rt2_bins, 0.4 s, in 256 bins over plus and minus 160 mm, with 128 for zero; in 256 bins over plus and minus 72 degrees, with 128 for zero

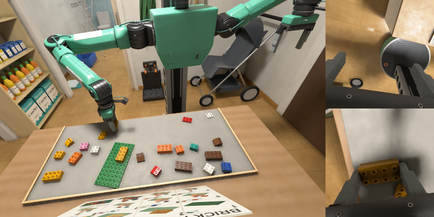R 383 -440 30, 1 0 -100, 100 2 1, 62. L 397 369 320, 0 0 -100, 0 -100 0, 110. Base. Camera 954 -251 567, -76 9 -65, 17 98 -7

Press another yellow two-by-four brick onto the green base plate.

0 149 130 155 128 128 122 138 128 128 128 128 128 128 0 128 128 128
